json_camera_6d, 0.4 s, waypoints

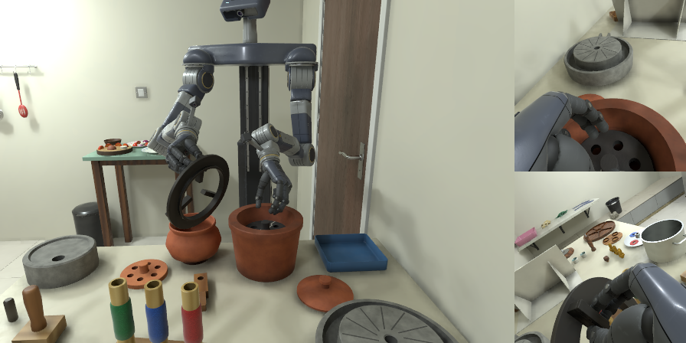R -145 -9 771, 67 60 -45, -67 21 -72, 6, tips 14 35 124, 23 56 125, 6 56 126, -10 43 56, -22 42 51. L 26 101 895, -33 94 -6, -69 -19 70, 44, tips 15 -17 125, 24 -76 125, 6 -76 125, -10 -40 66, -22 -39 59. Base. Camera 1315, -1 -96 -28
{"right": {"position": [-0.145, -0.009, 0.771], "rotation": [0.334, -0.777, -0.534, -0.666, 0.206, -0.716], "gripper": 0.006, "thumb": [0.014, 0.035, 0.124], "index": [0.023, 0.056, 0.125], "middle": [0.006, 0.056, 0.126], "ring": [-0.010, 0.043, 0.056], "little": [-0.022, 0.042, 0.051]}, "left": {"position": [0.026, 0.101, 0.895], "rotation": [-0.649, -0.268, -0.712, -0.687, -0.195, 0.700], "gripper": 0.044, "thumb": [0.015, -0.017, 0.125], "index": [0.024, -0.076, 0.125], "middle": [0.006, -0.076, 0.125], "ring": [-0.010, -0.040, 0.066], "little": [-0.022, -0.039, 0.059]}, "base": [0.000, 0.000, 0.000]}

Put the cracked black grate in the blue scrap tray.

{"right": {"position": [-0.146, -0.011, 0.771], "rotation": [0.334, -0.776, -0.534, -0.666, 0.207, -0.717], "gripper": 0.000, "thumb": [0.021, 0.060, 0.114], "index": [0.021, 0.045, 0.120], "middle": [0.005, 0.043, 0.118], "ring": [-0.011, 0.043, 0.056], "little": [-0.021, 0.041, 0.052]}, "left": {"position": [0.026, 0.122, 0.902], "rotation": [-0.649, -0.268, -0.712, -0.687, -0.194, 0.700], "gripper": 0.044, "thumb": [0.015, -0.018, 0.125], "index": [0.024, -0.076, 0.125], "middle": [0.006, -0.076, 0.125], "ring": [-0.010, -0.041, 0.065], "little": [-0.021, -0.039, 0.059]}, "base": [0.000, 0.000, 0.000]}
